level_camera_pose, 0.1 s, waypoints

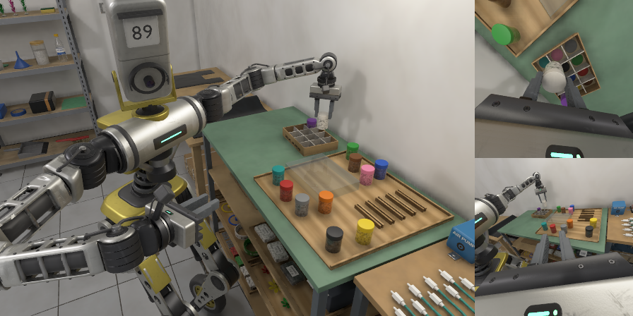R -82 437 553, 61 17 77, 79 0 -62, 21. L 317 550 1230, 0 100 -1, -89 0 46, 43. Base. Camera 705, -2 51 86, 100 5 0
R479609388561517577579500438021 L579638558500600499411500546043 B500500500

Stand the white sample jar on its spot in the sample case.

R479609388561517577578500438021 L579638573500600499411500546038 B500500499
